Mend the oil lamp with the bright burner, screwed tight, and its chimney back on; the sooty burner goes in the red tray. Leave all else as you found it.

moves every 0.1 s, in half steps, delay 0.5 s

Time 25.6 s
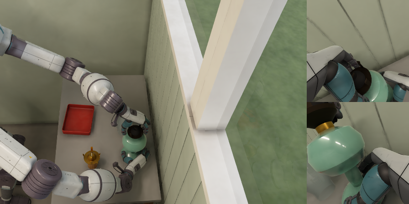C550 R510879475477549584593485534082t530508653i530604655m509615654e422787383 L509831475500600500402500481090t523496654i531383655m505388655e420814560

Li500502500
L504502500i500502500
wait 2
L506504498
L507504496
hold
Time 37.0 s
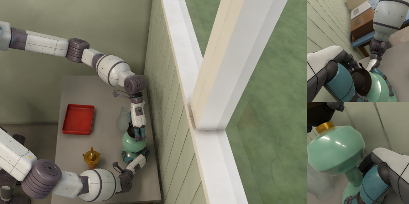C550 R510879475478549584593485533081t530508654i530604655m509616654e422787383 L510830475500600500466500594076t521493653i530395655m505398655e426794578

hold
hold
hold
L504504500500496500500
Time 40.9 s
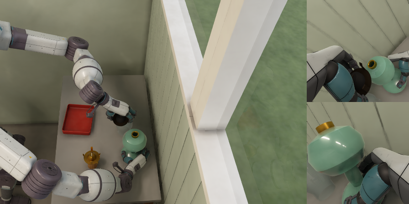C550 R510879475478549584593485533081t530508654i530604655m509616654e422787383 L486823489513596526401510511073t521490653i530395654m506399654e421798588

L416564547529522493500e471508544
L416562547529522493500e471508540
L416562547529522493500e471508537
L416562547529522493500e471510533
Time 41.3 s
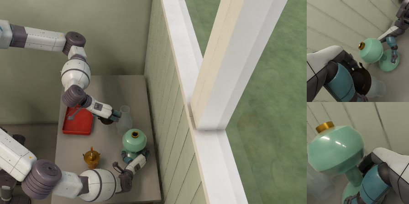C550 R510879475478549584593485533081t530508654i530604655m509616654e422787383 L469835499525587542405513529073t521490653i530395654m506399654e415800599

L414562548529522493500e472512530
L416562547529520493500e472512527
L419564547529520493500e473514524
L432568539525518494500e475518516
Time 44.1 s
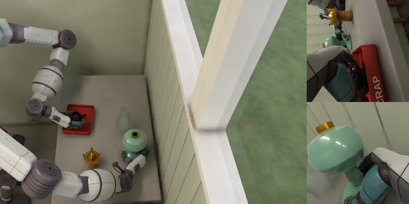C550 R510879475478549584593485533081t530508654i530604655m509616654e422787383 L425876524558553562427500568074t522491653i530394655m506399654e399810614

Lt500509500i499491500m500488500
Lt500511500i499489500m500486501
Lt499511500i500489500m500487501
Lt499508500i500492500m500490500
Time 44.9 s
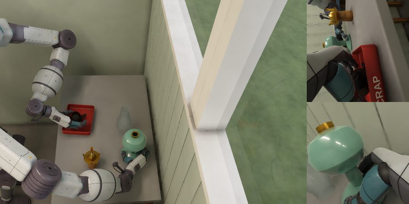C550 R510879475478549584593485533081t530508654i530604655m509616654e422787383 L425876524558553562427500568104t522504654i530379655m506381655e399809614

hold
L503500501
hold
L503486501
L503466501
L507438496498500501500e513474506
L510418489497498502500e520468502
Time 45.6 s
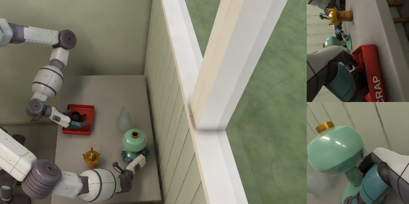C550 R510879475478549584593485533081t530508654i530604655m509616654e422787383 L425876524558553562427500568112t521508653i530376655m506376654e399809614

L519420467488494508500e526476488
L528442444480492513500e526492474
L539462428475490516500e527506461
L544472420471488518500e526512455
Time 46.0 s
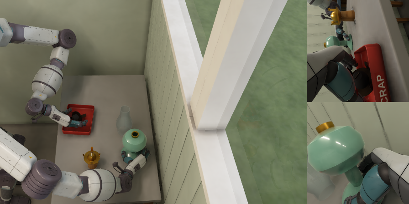C550 R510879475478549584593485533081t530508654i530604655m509616654e422787383 L425871525557553562427500568112t521508653i530376655m506376654e399807616

L544476417470488519500e525514453
L544476417467488519500e520514454
L546478419467488519500e517516456
L544478417467488519500e516516454
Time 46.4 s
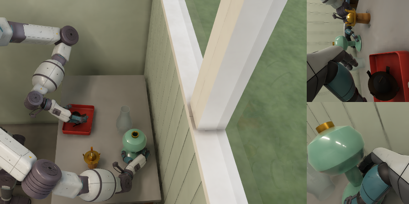C550 R510879475478549584593485533081t530508654i530604655m509616654e422787383 L429857516552563558424502565112t521508653i530376655m506376654e405804611

L543480418470488519500e515518453
L544480420469490518500e513518454
L544480420467490519500e510518456
L544480420467488519500e509520454
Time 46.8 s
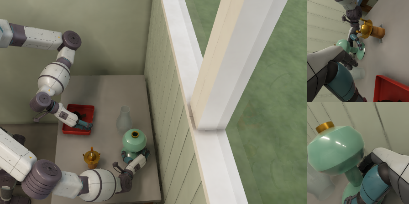C550 R510879475478549584593485533081t530508654i530604655m509616654e422787383 L437852499537580547418504557112t521508653i530376655m506376654e409807601

L546480419467488519500e508520450
L545484422469488518500e507522451
L540492429472490516500e501522457
L535504440475492513500e496522464
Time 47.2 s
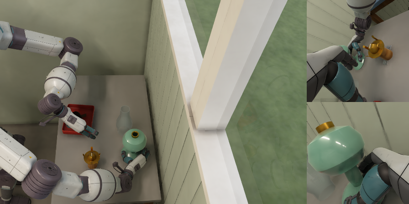C550 R510879475478549584593485533081t530508654i530604655m509616654e422787383 L444848481521593531413504549112t521508653i530376655m506376654e413811591

L524520459482494509500e492522479
L514532481490496504500
L506528494
hold
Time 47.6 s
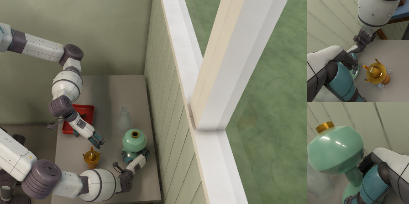C550 R510879475478549584593485533081t530508654i530604655m509616654e422787383 L452844463506599511408501540112t521508653i530376655m506376654e414815580

hold
hold
L503526498500502500500m500501500
L505550497t500497500i500503500m500505500
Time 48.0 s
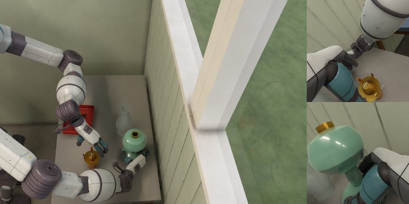C550 R510879475478549584593485533081t530508654i530604655m509616654e422787383 L455848456499600501407499536112t521508653i530376655m506376654e413818577

L503570498500502500500t500493500i500507500m500508500
L503572498t500491500i500509500m500510500e480522506
L502566499500502500500t500490499i500510499m500510500e484518505
L504546500t500490500i500510500m500511500
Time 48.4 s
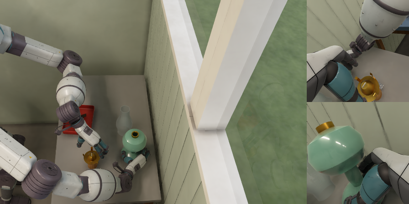C550 R510879475478549584593485533081t530508654i530604655m509616654e422787383 L455849456500600500407500536112t521508653i530376655m506376654e412819577

L503528501t500490500i500510500m500511500
Lt500490500i500510500m500511500
Lt500490500i500498500m500510500
Lt500497500i500501500m500499500
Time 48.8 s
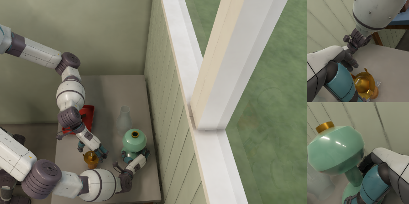C550 R510879475478549584593485533081t530508654i530604655m509616654e422787383 L455862455500600501407500538095t521500654i530384655m506385654e408824578

Lt500492500i500505500m500500499
Lt500487500i500510500m500503499
Li500509500
Lt501485499i500511499m500507499
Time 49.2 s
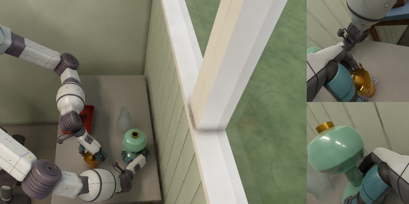C550 R510879475478549584593485533081t530508654i530604655m509616654e422787383 L456866455500600500408500538075t521491653i530394655m506398655e407825578

hold
L503498501
L503482501t501485499
L503460501
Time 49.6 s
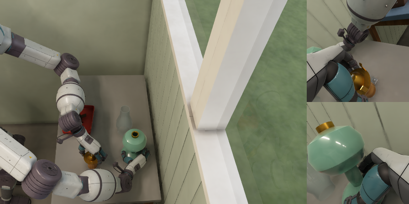C550 R510879475478549584593485533081t530508654i530604655m509616654e422787383 L456866455500600500408500538074t521489653i530393655m506397654e407825578

L503432498e522472498
L504410500e531462497
L513394501e536454496
L520396506499502503500e536452496
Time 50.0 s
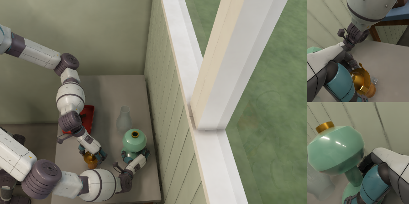C550 R510879475478549584593485533081t530508654i530604655m509616654e422787383 L456865455500600500408500538073t521489653i530394654m505398654e408825578

L539400513501504502500e534448502
L555410519501506502500e531446508
L574426526500510500500e527446516
L588440530500512500500e523450521
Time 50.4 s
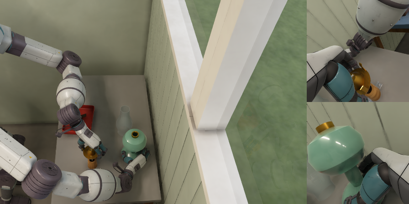C550 R510879475478549584593485533081t530508654i530604655m509616654e422787383 L456848455501600500408501538073t521489653i530394654m505398654e413818577

L596452536500512500500e519456519
L599458536498510501500e515458516
L602462537498510501500e514460515
L601462535500512500500e514460508
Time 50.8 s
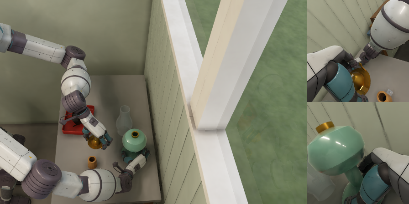C550 R510879475478549584593485533081t530508654i530604655m509616654e422787383 L466829459500600500409500542073t521489653i530394654m505398654e419807579

L601462535500512500500e517460504
L598464535499512498500
L586478531499510498500
L567494524499508498500
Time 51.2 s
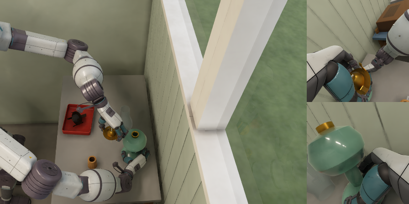C550 R510879475478549584593485533081t530508654i530604655m509616654e422787383 L485819466500600500413500550073t521489653i530394654m505398654e423798582

L543516515
L521528508
L508524502
hold
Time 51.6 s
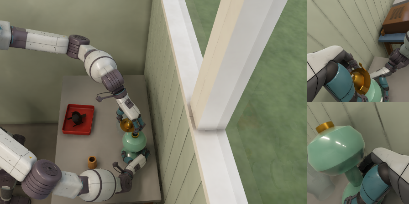C550 R510879475478549584593485533081t530508654i530604655m509616654e422787383 L504812473500600500418500557073t521489653i530394654m505398654e426790582

L504502500
hold
hold
hold
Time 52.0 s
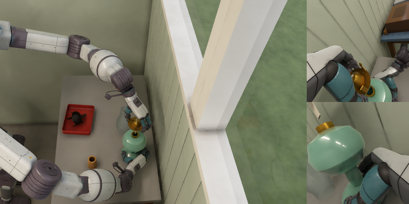C550 R510879475478549584593485533081t530508654i530604655m509616654e422787383 L510815475500600500419500558073t521489653i530394654m505398654e426791581

L503524501
L502544503
L502562503
L504560502e489520505
L503552501e492516503
L503534501
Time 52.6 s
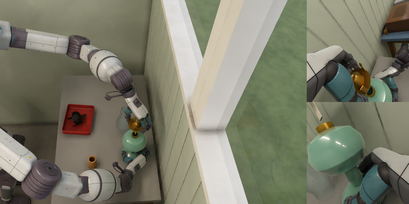C550 R510879475478549584593485533081t530508654i530604655m509616654e422787383 L510815475500600500419501558073t521489653i530394654m505398654e426792581

L502526499
L504518500500504500500
L504512500500514500500
L504506500500528500500
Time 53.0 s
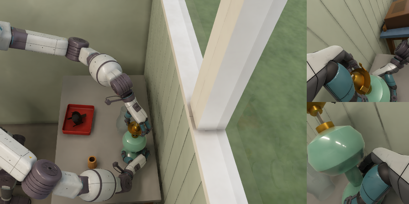C550 R510879475478549584593485533081t530508654i530604655m509616654e422787383 L510826475500600500419500558073t521489653i530394654m505398654e424796582

L503506501501546502500
L503506501501560502500
L504506500500568500500
L504506500500564500500t499485499i499510500m501505499
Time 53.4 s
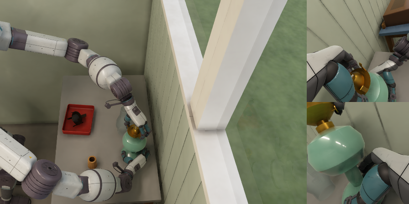C550 R510879475478549584593485533081t530508654i530604655m509616654e422787383 L510830475500600500420500560073t522489653i530394654m505398654e423798582

L504506500499542503500
L504506500499518503500
hold
hold
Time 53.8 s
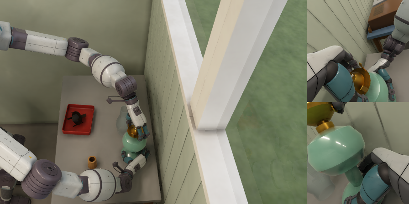C550 R510879475478549584593485533081t530508654i530604655m509616654e422787383 L510830475501600500445500583073t522489653i530394654m505398654e424796581

L504502500500500500500
hold
hold
hold
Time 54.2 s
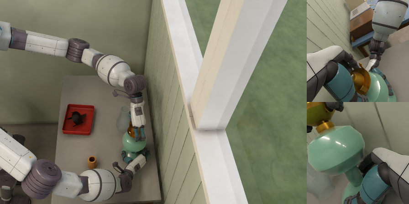C550 R510879475478549584593485533081t530508654i530604655m509616654e422787383 L510830475500600500468501595073t522490653i530394654m506398654e425795578

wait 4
Lt498485500
L504504500t499493500i500505500m500502500
L504506500t501500500i500499500m500499500
L504506500501500502500t500501500
Li500499500m500499500
Li500499500m500499500
L503506501t500501500i500498500m500498500
Lt500504500i500495500m500494500
Lt500508500i500492500m500490500
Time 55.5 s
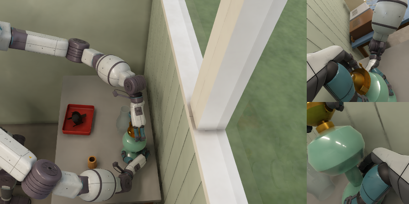C550 R510879475478549584593485533081t530508654i530604655m509616654e422787383 L510830475500600500468500595076t522492653i530393654m506397654e426795578

Lt500508500i500492500m500489500
Lt500505500i500496500
hold
hold
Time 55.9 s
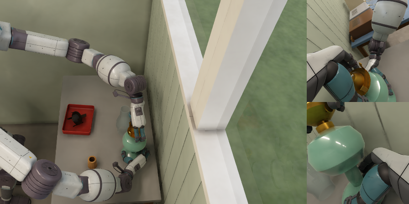C550 R510879475478549584593485533081t530508654i530604655m509616654e422787383 L510831475500600500468500595080t522493653i530391654m506395654e426795578

hold
hold
L504502500t500499500
hold
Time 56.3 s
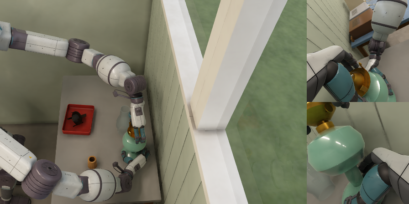C550 R510879475478549584593485533081t530508654i530604655m509616654e422787383 L510831475500600500468500595097t522501653i530384654m506384654e426795578

L512492500500492504500
L524476501502482511500
L536472494505476516500
L541486486510476520500
L545504481514484517500
L550514482519494514500
L552516477522500505500
L552510462523502492500
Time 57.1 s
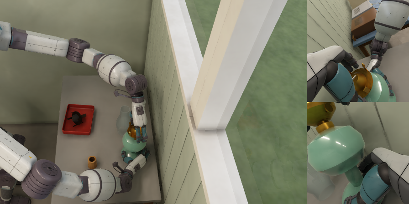C550 R510879475478549584593485533081t530508654i530604655m509616654e422787383 L513826475494600501458496591096t522500653i530384654m506384654e428791575

L542504447519502481500
L527502435512504474500t498499500
L506498432503504472500e499500491
L484494434494504473500
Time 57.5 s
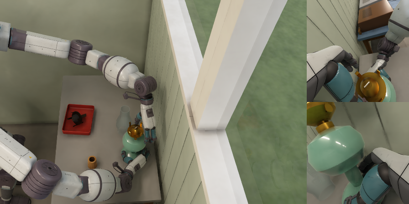C550 R510879475478549584593485533081t530508654i530604655m509616654e422787383 L521827472483598510453483587096t522500653i530384654m506384654e434782557

L466492446487502475500t500497500
L448492460479502482500t501497501
L438490480475502490500
L433490503471502499500t502499501
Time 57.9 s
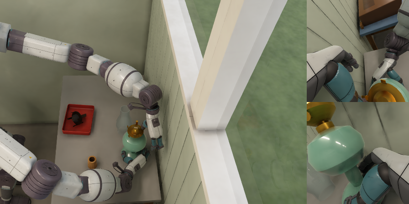C550 R510879475478549584593485533081t530508654i530604655m509616654e422787383 L528827462496598521452480585098t521502653i530384654m506384654e435778547

L440496524474502507500e473544584
L450500544477500517500t502501500
L468504558483500522500t502502499
L486508568489500528500t502503499
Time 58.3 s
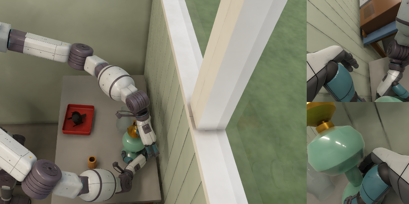C550 R510879475478549584593485533081t530508654i530604655m509616654e422787383 L520825451511599511451496587095t520499653i530384654m506384654e433786558

L509512570498502530500
L528516565507502529500t500504499
L546518554515502524500t499504500
L561518537521502518500
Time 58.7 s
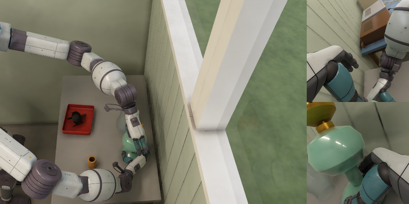C550 R510879475478549584593485533081t530508654i530604655m509616654e422787383 L507823456506600494451508587093t521497654i530384654m506384654e427793573

L569516515525502510500
L571516495529502501500t498501500
L564512474527502490500
L556510457523504483500t497499499
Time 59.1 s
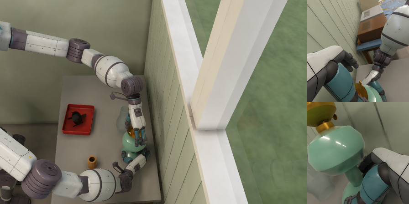C550 R510879475478549584593485533081t530508654i530604655m509616654e422787383 L508825469487599494452499587095t523500653i530384654m506384654e428791574

L539504442515504476500e511470439
L521500432509504473500t496497500e505486466
L497496433499502472500e499506503
L475492435491502475500t499496501
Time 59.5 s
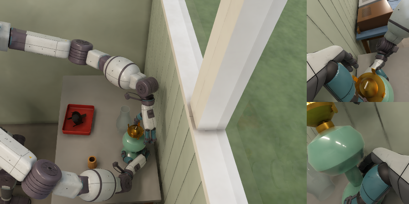C550 R510879475478549584593485533081t530508654i530604655m509616654e422787383 L521828472482598512453481586098t523503653i530384654m506384654e434780556

L459490450483502477500
L443490463478502483500t502496501
L436492489474502493500
L434492509473502503500t503499500
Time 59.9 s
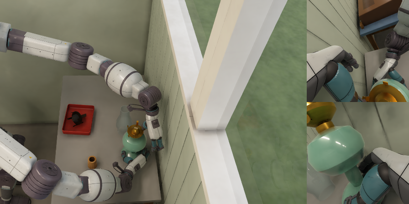C550 R510879475478549584593485533081t530508654i530604655m509616654e422787383 L528828460498598521452480585099t520503652i530384654m506384654e436777547

L443498534474502512500
L454500551477500519500t503502500e473534577
L474506564485500524500t503503500e480518562
L493510571492500529500
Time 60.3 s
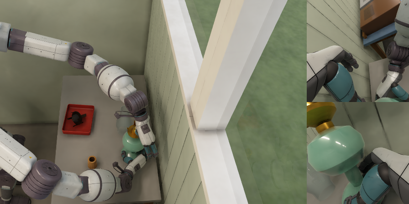C550 R510879475478549584593485533081t530508654i530604655m509616654e422787383 L519825450512599509451498587095t519499653i530384654m506384654e433785560

L515516569502502529500t501503500
L535516563510502527500t500503499
L552518548517502523500t499503499
L564520530522502517500
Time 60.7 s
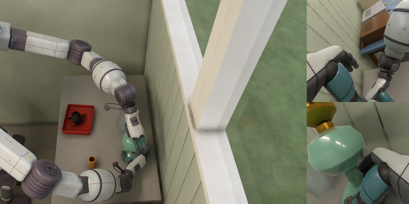C550 R510879475478549584593485533081t530508654i530604655m509616654e422787383 L507824456505600493451509587093t521497654i530384654m506384654e428792575

L569516508526502507500t498503500
L569514489528502496500t497502500
L562512470526502488500t496501500
L552508451521504482500t496499500
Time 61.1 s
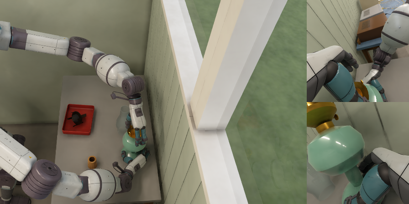C550 R510879475478549584593485533081t530508654i530604655m509616654e422787383 L509826470487599495452498587095t524499653i530384654m506384654e429789574

L535502440513498475500t496498500e509474447
L519496433507490470500t497497500
L502492440497482469500t498496500
L479492445487480473500
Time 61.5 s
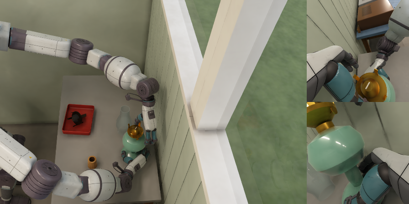C550 R510879475478549584593485533081t530509654i530604655m509616654e422787383 L522829472483598513453481586099t524503653i530384654m506384654e435779555

L462490463479476478500t502497501
L449488480473476484500t503498501
L446492504471474495500
L446496527468474506500t504500500e474544590
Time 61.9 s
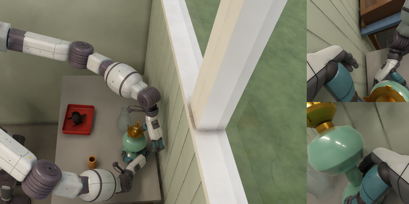C550 R510879475478549584593485533081t530508654i530604655m509616654e422787383 L529828460499598521446482582098t519503653i530384654m506384654e436776549

L456502550471474514500
L468508568478474521500t503502500
L487512577487474527500
L508516580494474532500t501503500
